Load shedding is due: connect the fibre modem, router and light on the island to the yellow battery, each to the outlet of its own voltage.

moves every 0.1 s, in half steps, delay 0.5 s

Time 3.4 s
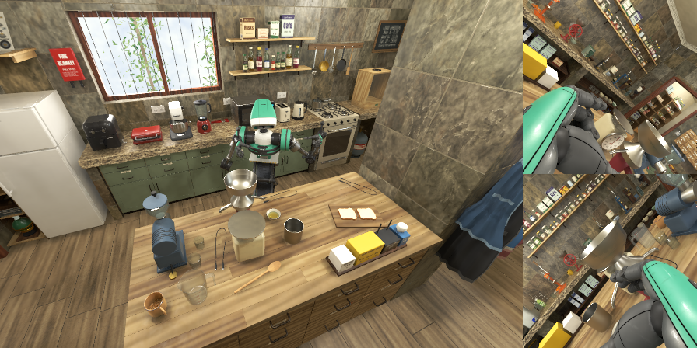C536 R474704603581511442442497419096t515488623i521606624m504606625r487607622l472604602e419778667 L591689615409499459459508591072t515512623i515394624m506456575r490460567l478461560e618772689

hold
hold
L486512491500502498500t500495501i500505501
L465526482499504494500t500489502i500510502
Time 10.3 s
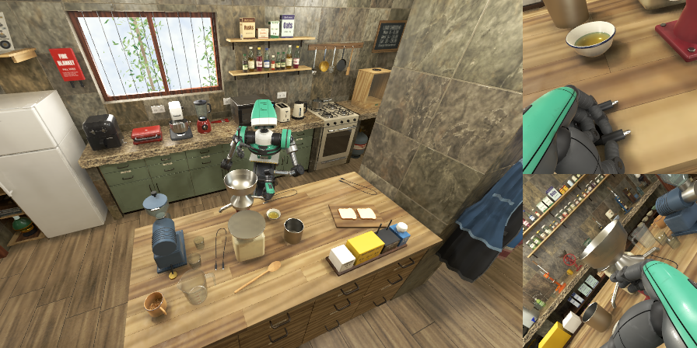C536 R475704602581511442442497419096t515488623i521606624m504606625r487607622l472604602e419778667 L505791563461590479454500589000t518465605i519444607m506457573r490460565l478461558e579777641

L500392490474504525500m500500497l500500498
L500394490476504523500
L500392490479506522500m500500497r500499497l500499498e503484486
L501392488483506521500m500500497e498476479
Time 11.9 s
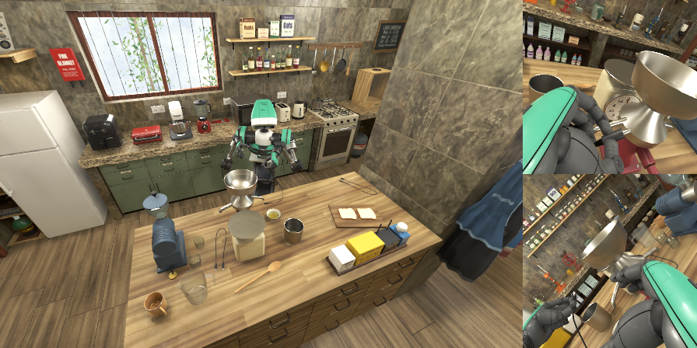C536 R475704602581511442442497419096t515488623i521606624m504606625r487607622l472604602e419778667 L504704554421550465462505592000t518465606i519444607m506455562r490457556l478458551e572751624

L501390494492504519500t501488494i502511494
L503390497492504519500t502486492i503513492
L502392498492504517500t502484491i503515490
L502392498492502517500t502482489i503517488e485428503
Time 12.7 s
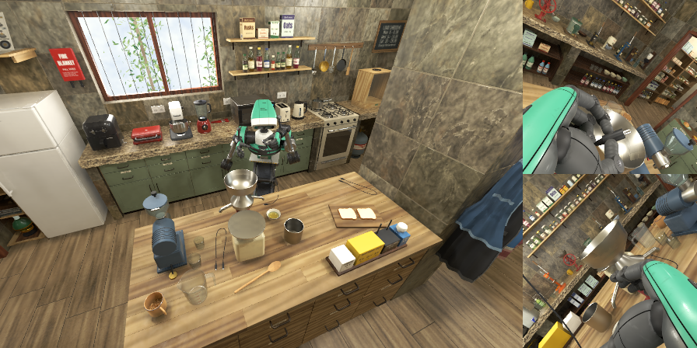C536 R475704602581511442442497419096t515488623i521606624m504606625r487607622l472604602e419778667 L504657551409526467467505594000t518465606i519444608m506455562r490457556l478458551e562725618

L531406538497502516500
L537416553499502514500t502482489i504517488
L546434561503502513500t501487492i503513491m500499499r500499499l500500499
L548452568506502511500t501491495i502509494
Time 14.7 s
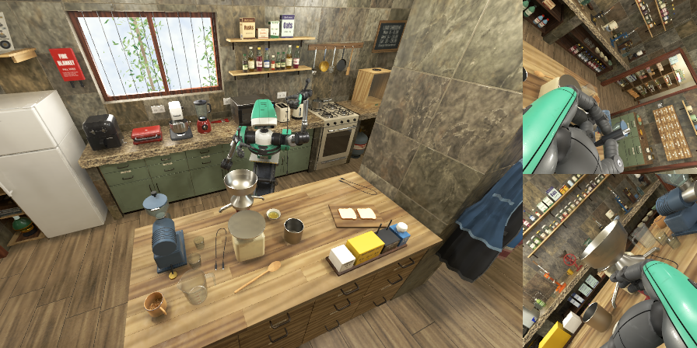C536 R475705602581511442442497418096t515488623i521606624m504606625r487607622l472604602e419778667 L540610601404495473475471592000t518464606i519444608m506454562r490457555l478458551e579691631

Lm500500501r500500501l500500501
hold
hold
hold
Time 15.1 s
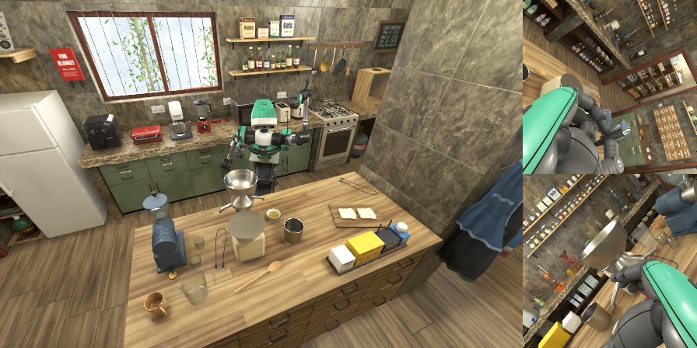C536 R475705602581511442442497418096t515488623i521606624m504606625r487607622l472604602e419778667 L540610602404495473475471592000t518465606i519444608m506454562r490456555l478458550e579690631

hold
hold
hold
hold
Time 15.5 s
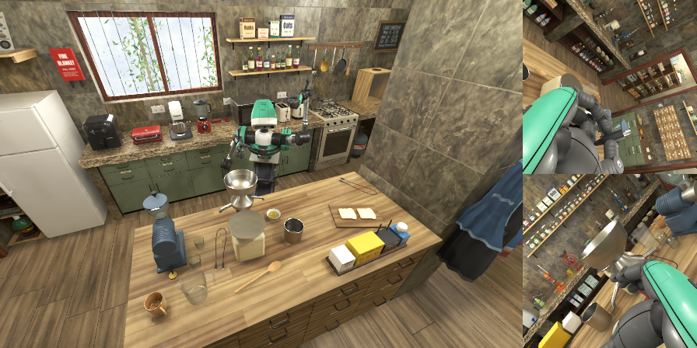C536 R475704602581511442442497419096t515488623i521606624m504606625r487607622l472604602e419778667 L540610602404495473475471592001t518465606i520444608m506454562r490456556l477458551e579690631

hold
hold
hold
hold
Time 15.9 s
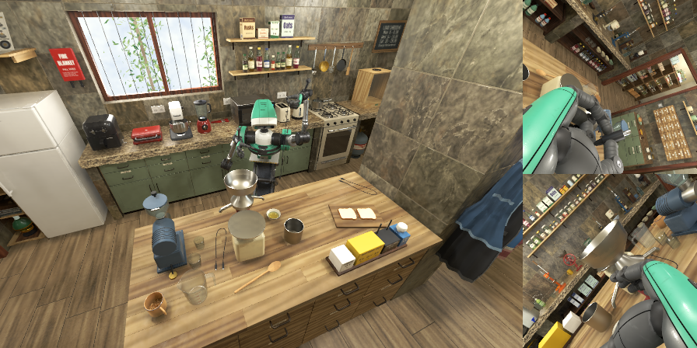C536 R475704602581511442442497419096t515488623i521606624m504606625r487607622l472604602e419778667 L540610602404495473475471592001t517465606i520444608m506454563r490456556l477458551e579690631

hold
hold
hold
hold
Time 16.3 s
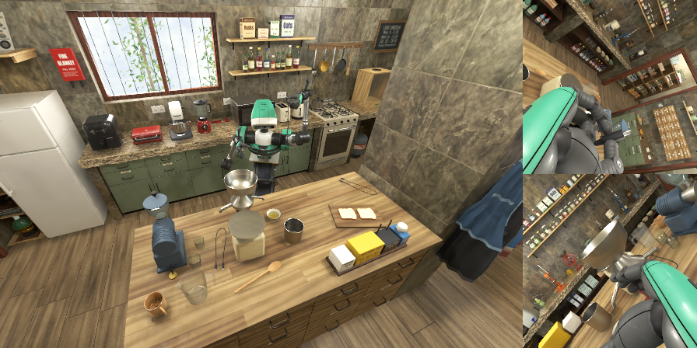C536 R475704602581511442442497418096t515488623i521606624m504606625r487607622l472604602e419778667 L540610602404495473475471592001t517465606i520444608m506454563r490456556l477458551e579690631

hold
hold
hold
hold
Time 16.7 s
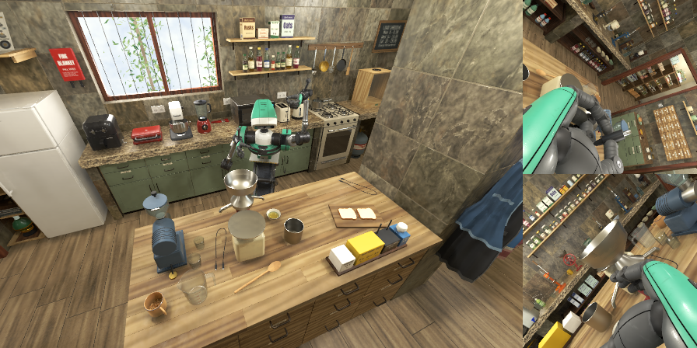C536 R475704602581511442442497418096t515488623i521606624m504606625r487607622l472604602e419778667 L540610602404495473475471592001t517465606i520444608m506454563r490456556l477458551e579690631

hold
hold
hold
hold
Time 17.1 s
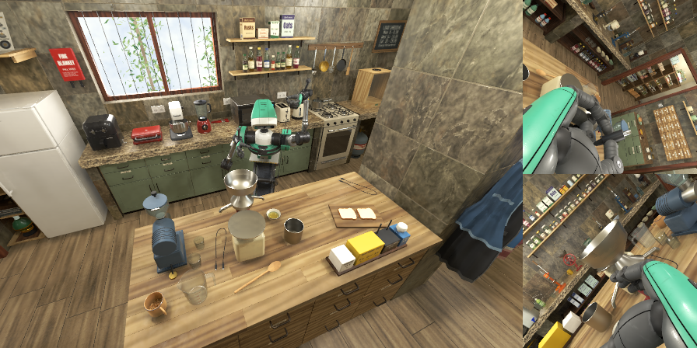C536 R475704602581511442442497418096t515488623i521606624m504606625r487607622l472604602e419778667 L540610602404495473475471592001t517465606i520444608m506454563r490456556l477458551e579690631

hold
hold
hold
hold
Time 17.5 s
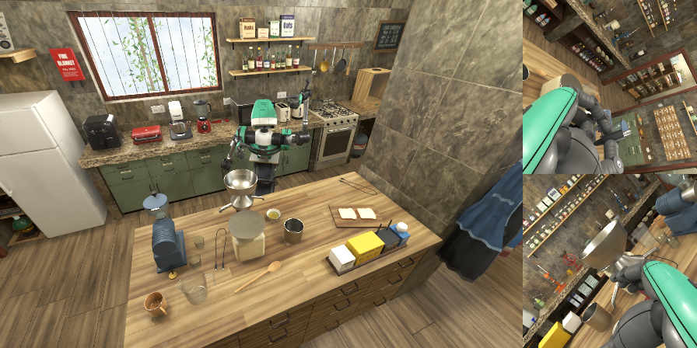C536 R475704602581511442442497418096t515488623i521606624m504606625r487607622l472604602e419778667 L540610602404495473475471592001t517465606i520444608m506454563r490456556l477458551e579690631

hold
Ri498500500m500487500r500495501
Ri496500500m500461491r500472499l501485506
Ri495500500m501444468r501440477l505454502
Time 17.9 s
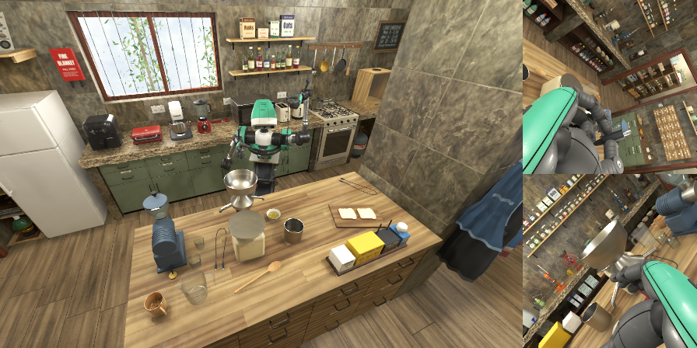C536 R475704602581511442442497418096t515488623i521606624m504606625r487607622l472604602e419778667 L540610602404495473475471592001t517465606i520444608m506454563r490456556l477458551e579690631

Rm502454454r502442452l507437477
Ri498500500m502478460r505467448l506453454
Rr502492472l504483460
Rr500500489l500499479
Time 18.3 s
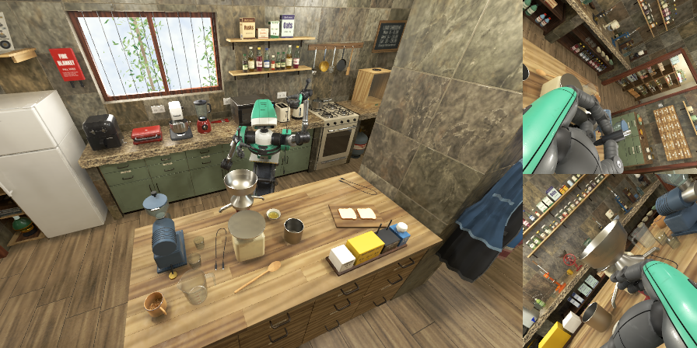C536 R475704602581511442442497418094t515488623i519606624m504589624r487597623l472601604e419778667 L540610602404495473475471592001t517465606i520444608m506454563r490456556l477458551e579690631

Rr500501496l501500496
Rl501500496
Rt500501500i500499500
R498484500500498500500t500506502i500494502l500501498 Lt502491496
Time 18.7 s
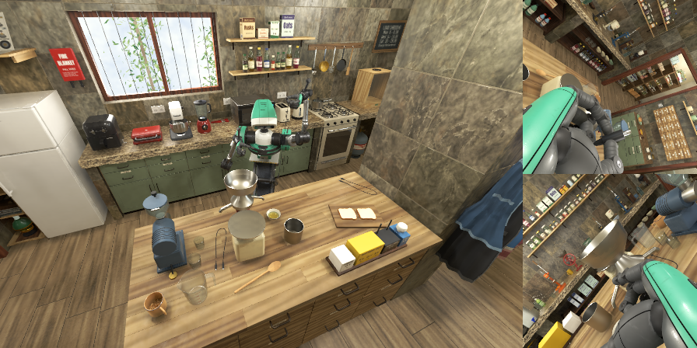C536 R475704602581511442442497419072t515488623i516605624m506544576r490540570l478538567e419778667 L540610602404495473475471592001t517465606i520444608m506454563r490456556l477458551e579690631

R498462498502496502500t500512501i500489501
R495436493505486507500t500514500i500485498
R494414490508476512500t500511498i500488496
R491402486509468516500t500509493i500490489
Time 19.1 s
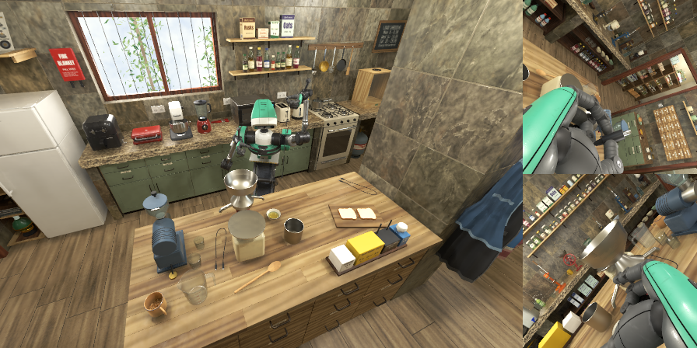C536 R475704602581511442442497418071t515489623i515604624m506544574r490541566l479539560e419778667 L540610602404495473475471592001t518465606i520444608m506454563r490456556l477458551e579690631

R486402480508466518500t500511486i500489484
R476410470502466517500t501510485i501490487
R467422456497468516500t501510489i501490494
R459450446486472515500t501512495i501490499
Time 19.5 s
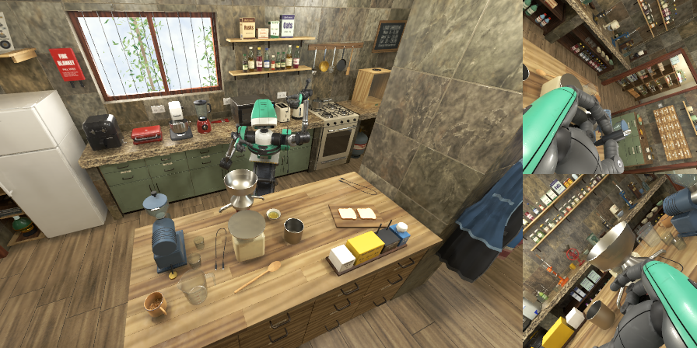C536 R474693601585517451450497413048t515503624i516588623m506544574r490541566l479539560e419766657 L540610602404495473475471592001t518465606i520444608m506454563r490456556l477458551e579690631

R458478441479476514500
R463504447471480512500t501509499i501495500
R469522454469484511500t500500499i501497499
R477536464466488513500t499493500i500499500
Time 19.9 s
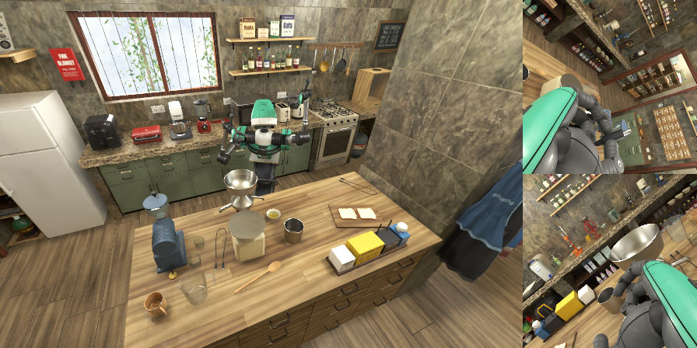C536 R470674595592529473474495404029t516516608i516575608m506544574r490541566l479539560e418745647 L540610602404495473475471592001t518465606i520444608m506454563r490456556l477458551e579690631

R483540474466488513500t500498500i500498500
R486546480466488513500t501503500
R489552483468488515500t501504500
R491558486469488520500t500505500
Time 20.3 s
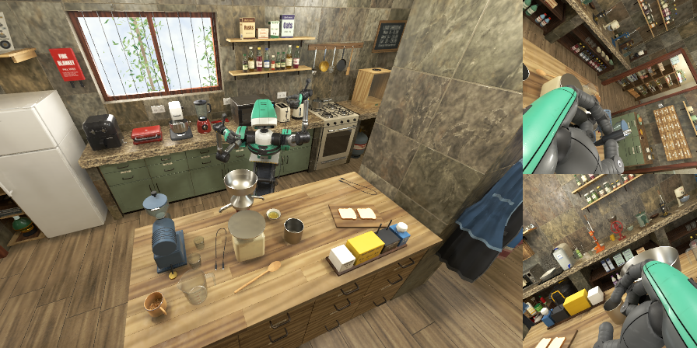C536 R461675584592536483493472404015t517525606i518566607m506544574r490541566l479539560e418743646 L540610601404495473475471592001t518465606i520444608m506454563r490456556l477458551e579690631

R494562489470488522500t500505498i501494497m500500499r500500499l500500499
R496570491474488525500t499500500i499500500r500499500
R497578493477488528500t500500499i500499500m500499500
R497584495487486530500t500500501i499503501m500500501l500500501
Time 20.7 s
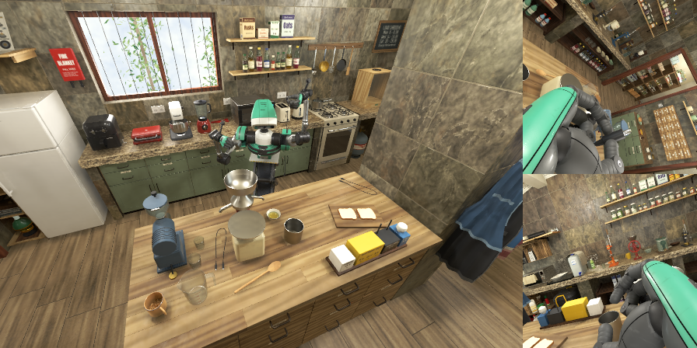C536 R459684580590540482504453412014t517525606i518565608m506544574r490541566l479539560e419751649 L540610602404495473475471592001t518465606i520444608m506454563r490456556l477458551e579690631

R499588496497484532500
R498576498502488527500
R500554498504492519500
R500528500504494511500
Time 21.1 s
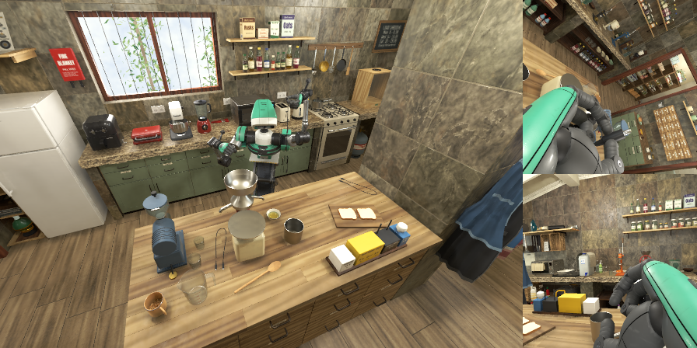C536 R457701578582555481524439425011t517528606i518563607m506543574r490540566l478539559e419758652 L540610602404495473475471592001t518465606i520444608m506454563r490456556l477458551e579690631

hold
R500500502502500502500
hold
hold
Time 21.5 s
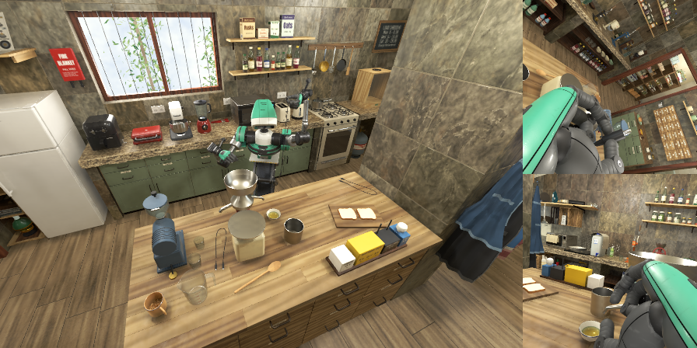C536 R457715578573567488539444426010t517529606i518565607m506544575r490540566l478539560e417760654 L540610602404495473475471592001t518465606i520444608m506454563r490456556l477458551e579690631

hold
B502501507
B504505520
B507509535
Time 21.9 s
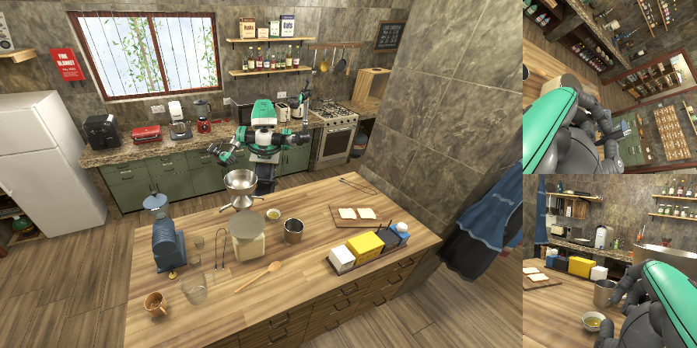C536 R457716578572569489541446426010t517529606i518565607m506544575r490540566l478539560e416760654 L540610602404495473475471592001t518465606i520444608m506454563r490456556l477458551e579690631

B510512548
B513514560
B514516568
B514518574
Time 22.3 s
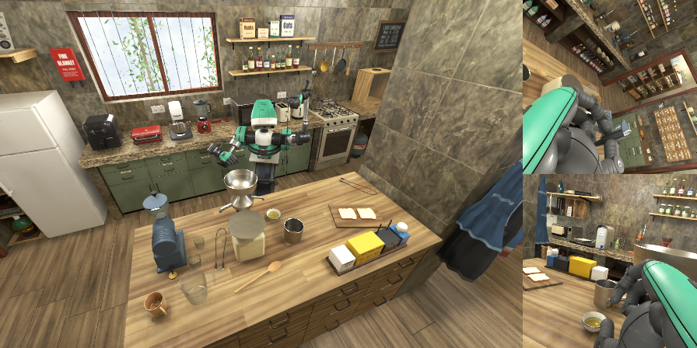C536 R460716576572569491542446427010t517529606i518565607m506544575r490540566l478539560e419760651 L542610602405495470473471592001t518465606i520444608m506454563r490456556l477458551e582690632

B515519576
B515519575
B514517571
B512515564
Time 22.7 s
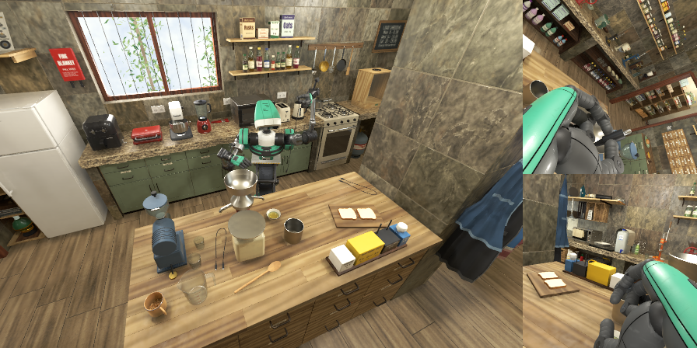C536 R489716564572569503554446435010t517529606i518565607m506544575r490540566l478539560e435760631 L566610603411495455458471586001t518465606i520444608m506454563r490456556l477458551e599690640

B511513553
B509510540
L496498501 B506506526
B502503512
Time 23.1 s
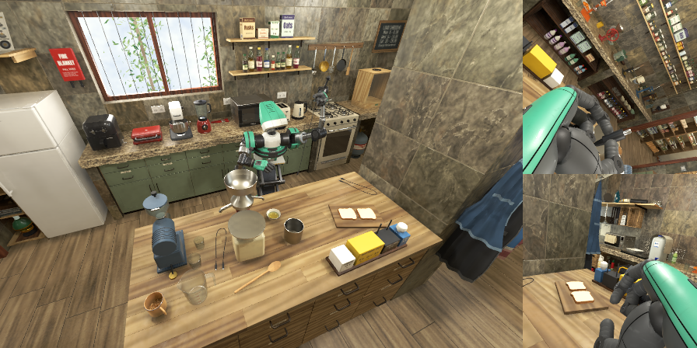C536 R529716557570569519567446448010t517529606i518565607m506544575r490540566l478539560e461760611 L596610611423495437441471575001t518465606i520444608m506454563r490456556l477458551e619690654

B501501504
B501500502
B501501503
B501502505
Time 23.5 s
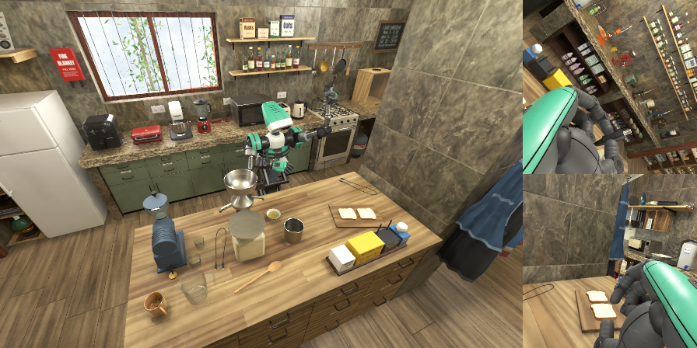C536 R552716556567569527573447457010t517529606i518565607m506544575r490540566l478539560e478760601 L612610619431495428432471567001t518465606i520444608m506454563r490456556l477458551e629690664

B501502507
B502502509
B502502510
B503502512
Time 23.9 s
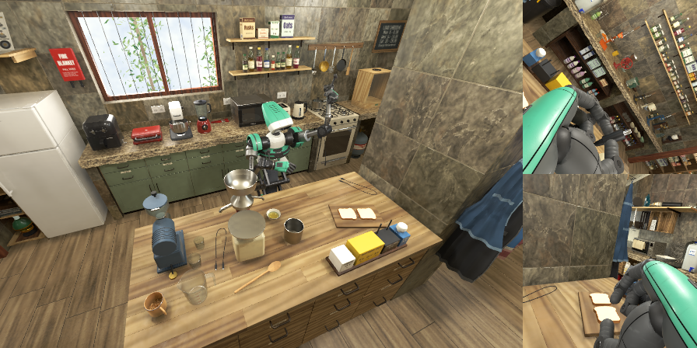C536 R553716556567569528573446458010t517529606i518565607m506544575r490540566l478539560e479760601 L612610620432495427431471566001t518465606i520444608m506454563r490456556l477458551e630690665

B503503513
B503504515
B503504516
B503504517
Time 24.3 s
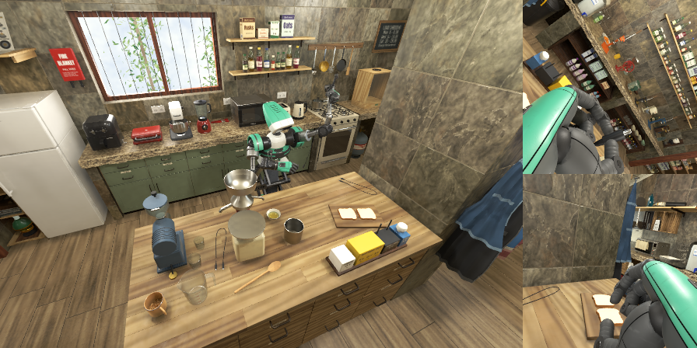C536 R558716557566569529574446460010t517529606i518565607m506544575r490540566l478539560e483760599 L615610622434495425429471565001t518465606i520444608m506454563r490456556l477458551e632690667

B504504517
B504504517
B504504518
B504504518
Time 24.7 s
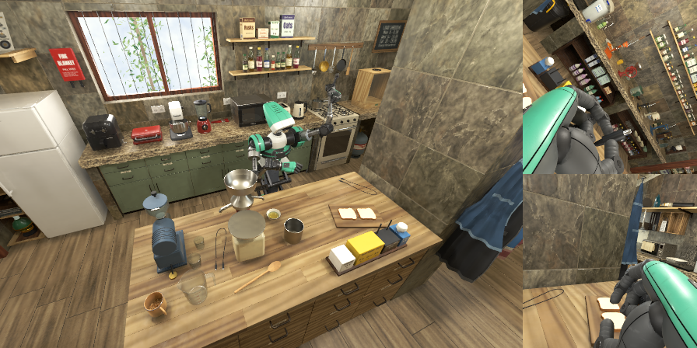C536 R567716558565569533576446463010t517529606i518565607m506544575r490540566l478539560e489760597 L621610625437495422426471561001t518465606i520444608m506454563r490456556l477458551e635690671

B504504518
B503504518
B503505518
B504504517
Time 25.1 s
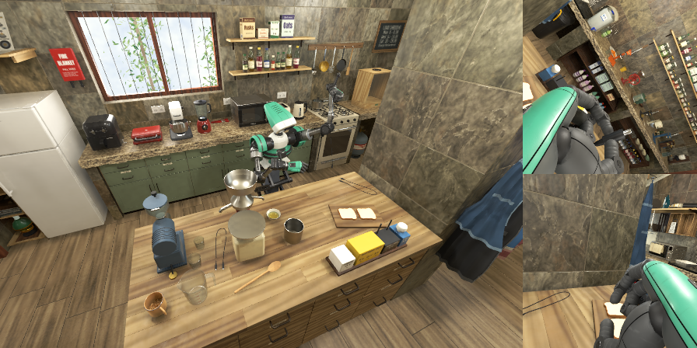C536 R575716559563569536578446467010t517529606i518565607m506544575r490540566l478539560e496760594 L626610629441495419424471558001t518465606i520444608m506454563r490456556l477458551e639690676

B504504516
B503504516
B503504515
B503503514
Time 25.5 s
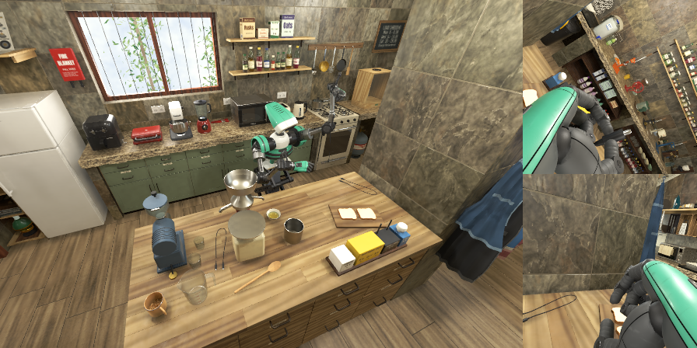C536 R584716561561569539579446471010t517529606i518565607m506544575r490540566l478539560e504760592 L632610633445495416421471553001t518465606i520444608m506454563r490456556l477458551e642690681

B503503512
B502502511
B502502509
B502502508
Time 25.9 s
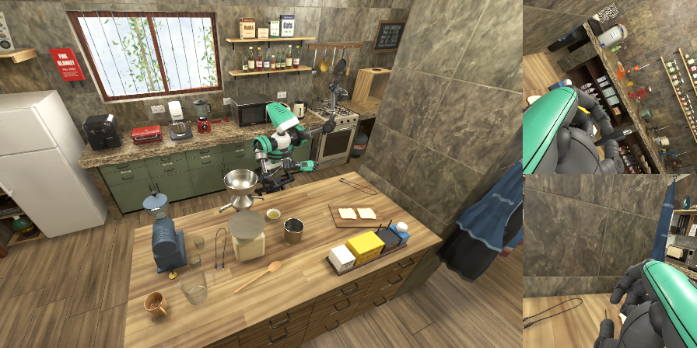C536 R594716563559569542581446475010t517529606i518565607m506544575r490540566l478539560e511760590 L637610638450495414418471549001t518465606i520444608m506454563r490456556l477458551e645690686

B502502506
B501501504
B500500502
hold
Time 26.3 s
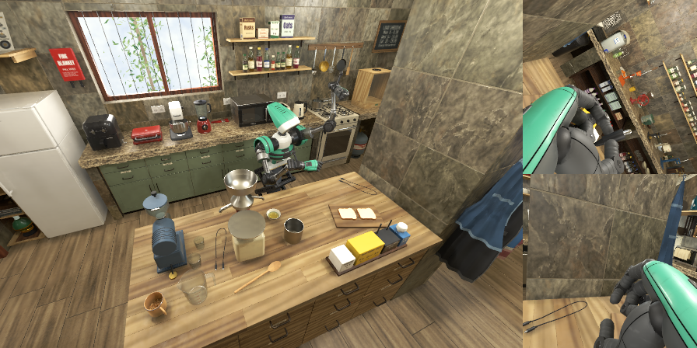C536 R598716565558569543581446477010t517529606i518565607m506544575r490540566l478539560e516760589 L640610641452495412417471547001t518465606i520444608m506454563r490456556l477458551e646690689

B500500501
hold
R502500500 B501501502
B501501502
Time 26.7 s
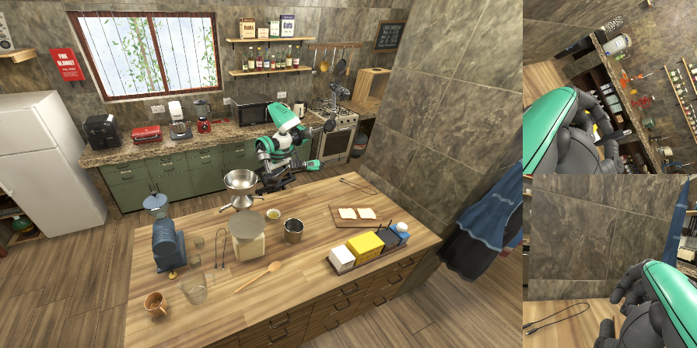C536 R601716565557569544582446478010t517529606i518565607m506544575r490540566l478539560e518760589 L642610642453495412416471546001t518465606i520444608m506454563r490456556l477458551e647690690

B501501503
B500500503
B500501504
B501501505
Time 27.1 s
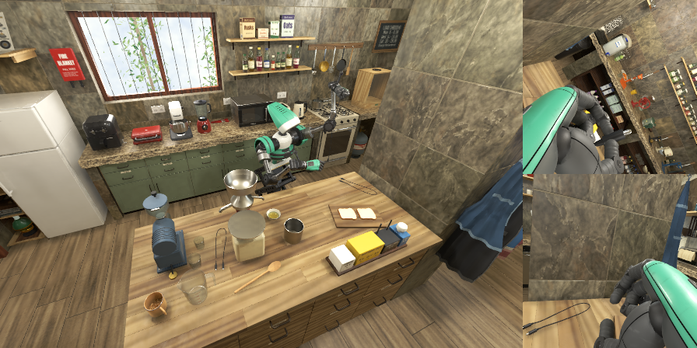C536 R602716566557569544582446479010t517529606i518565607m506544575r490540566l478539560e519760589 L642610642454495411416471546001t518465606i520444608m506454563r490456556l477458551e647690691

B502501505
B501501506
B501502506
B501502507
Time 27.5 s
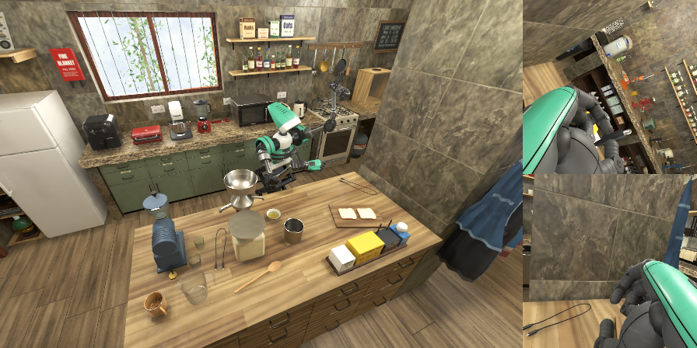C536 R603716566557569545582446479010t517529606i518565607m506544575r490540566l478539560e520760589 L642610643455495411415471545001t518465606i520444608m506454563r490456556l477458551e648690692

B502501507
B502501507
B502502508
B501502508
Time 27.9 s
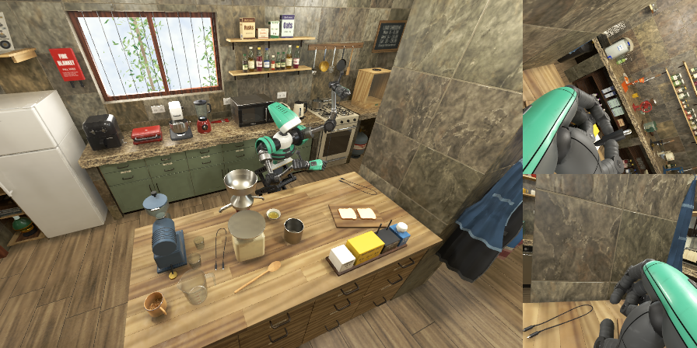C536 R606716567556569546582446481010t517529606i518565607m506544575r490540566l478539560e523760588 L645610645456495410415471543001t518465606i520444608m506454563r490456556l477458551e648690694

B502502508
B502502509
B502502509
B502502509
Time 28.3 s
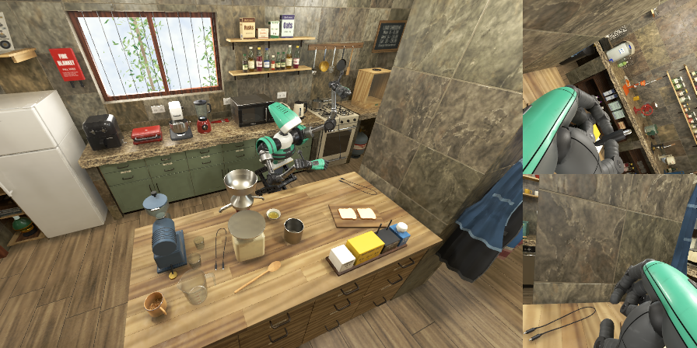C536 R610716568555569547583446483010t517529606i518565607m506544575r490540566l478539560e526760588 L647610647458495409414471541001t518465606i520444608m506454563r490456556l477458551e649690696

B502503509
B502502509
B502502509
B502502510
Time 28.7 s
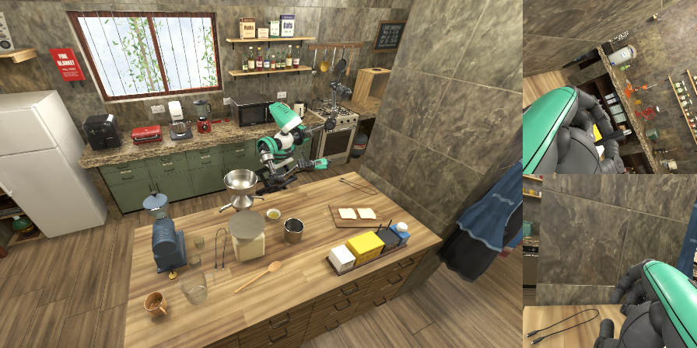C536 R614716570554569548583446485010t517529606i518565607m506544575r490540566l478539560e530760587 L649610650460495408413471539001t518465606i520444608m506454563r490456556l477458551e650690699

B502503509
B502502509
B502502509
B502502509
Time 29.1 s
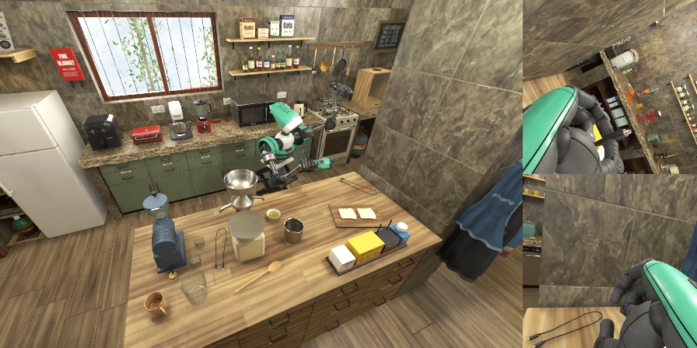C536 R619716572552569550583446487010t517529606i518565607m506544575r490540566l478539560e534760587 L651610653463495407412471537001t518465606i520444608m506454563r490456556l477458551e652690701

B502502509
B501502508
B501502508
B502502508
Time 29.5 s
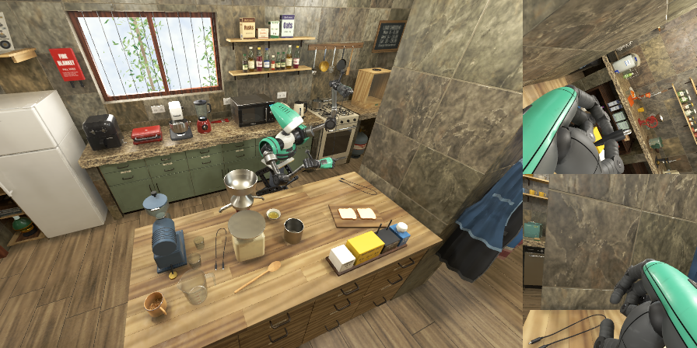C536 R623716574551569551584446489010t517529606i518565607m506544575r490540566l478539560e538760587 L654610656465495406411471535001t518465606i520444608m506454563r490456556l477458551e653690704

B502502508
B501502507
B501501506
B502501506
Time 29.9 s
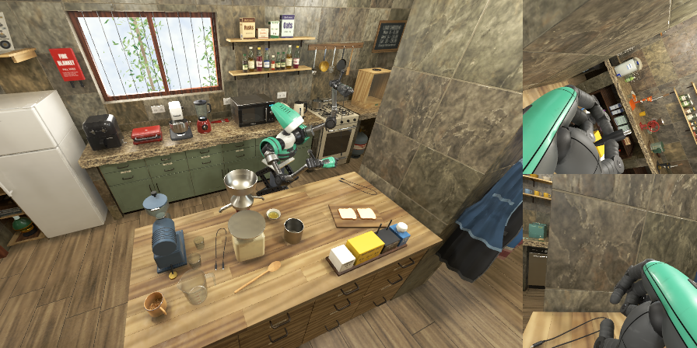C536 R627716576550569553584446491010t517529606i518565607m506544575r490540566l478539560e542760587 L655610658467495406410471533001t518465606i520444608m506454563r490456556l477458551e653690707

B502501506
B501501505
B501501504
B501501504
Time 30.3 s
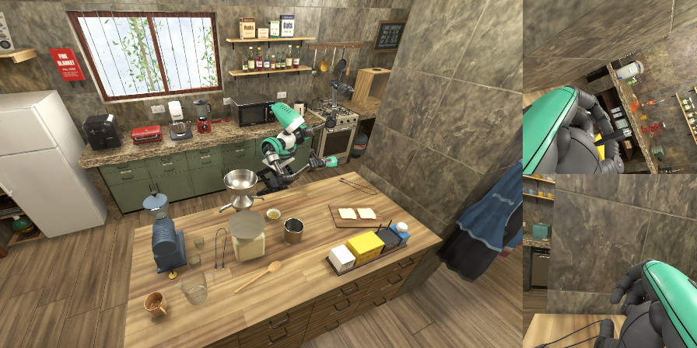C536 R631716578549569554584446493010t517529606i518565607m506544575r490540566l478539560e545760587 L657610661469495405409471531001t518465606i520444608m506454563r490456556l477458551e654690709

B501501504
hold
B500501502
hold
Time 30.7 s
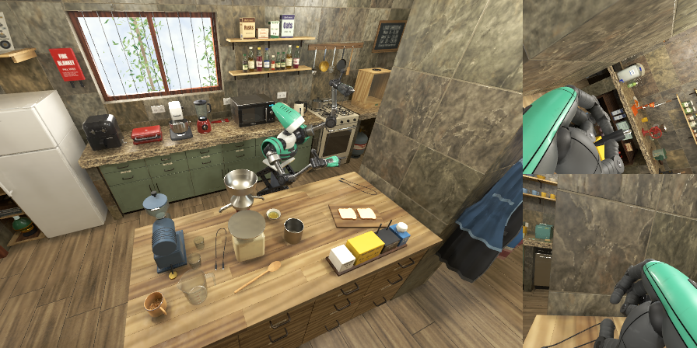C536 R633716579548569554584446494010t517529606i518565607m506544575r490540566l478539560e547760587 L658610662471495404409471529001t518465606i520444608m506454563r490456556l477458551e655690711

hold
B501500503
B503503513
B506507530
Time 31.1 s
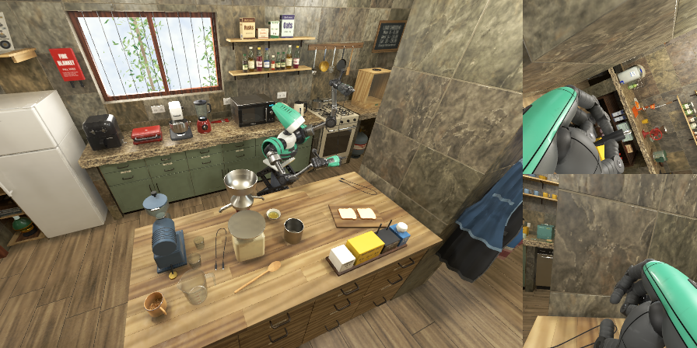C536 R634716580547569555584446495010t517529606i518565607m506544575r490540566l478539560e549760587 L659610663472495404409471529001t518465606i520444608m506454563r490456556l477458551e655690712

B510511547
B512514559
B513516564
B513516563
